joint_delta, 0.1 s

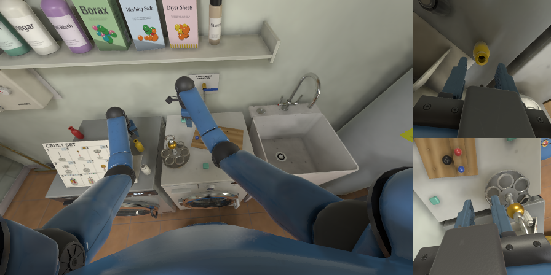R joints -25 47 64 0 -111 123, 624 36 287, 0 -1 -100, -99 15 0, 30. L joints 16 35 62 -2 -87 15, 651 384 158, 15 8 -99, 51 -86 0, 48. Torso joints 839. Base. Camera 102 -6 904, 56 -5 -83, -8 -100 0

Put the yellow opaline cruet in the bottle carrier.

L500500496500505500500 B500500500
